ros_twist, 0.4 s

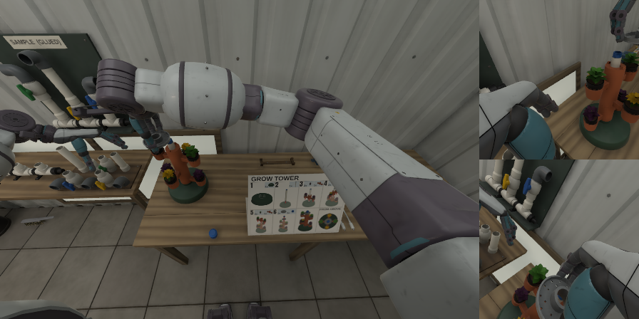R 573 281 411, -1 0 -100, 96 28 -1, 82, tips 22 6 154, 30 107 155, 6 109 154. L 613 540 283, -21 -37 -90, -87 50 0, 119, tips 22 14 152, 30 -130 154, 6 -130 154. Base. Camera 132 -3 786, 66 -2 -75, -4 -100 0

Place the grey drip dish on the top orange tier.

right_twist: {linear: {x: 0.109, y: -0.027, z: -0.036}, angular: {x: 0.00, y: 0.00, z: -0.04}}
right_gripper: {position: 0.066}
right_thumb: {thumb_x: 0.000, thumb_y: 0.000, thumb_z: 0.000}
right_index: {index_x: 0.000, index_y: 0.000, index_z: 0.000}
right_middle: {middle_x: 0.000, middle_y: 0.000, middle_z: 0.000}
left_twist: {linear: {x: 0.000, y: 0.000, z: 0.000}, angular: {x: 0.00, y: 0.00, z: 0.00}}
left_gripper: {position: 0.119}
left_thumb: {thumb_x: 0.000, thumb_y: 0.000, thumb_z: 0.000}
left_index: {index_x: 0.000, index_y: 0.000, index_z: 0.000}
left_middle: {middle_x: 0.000, middle_y: 0.000, middle_z: 0.000}
cmd_vel: {linear: {x: 0.000, y: 0.000}, angular: {z: 0.000}}
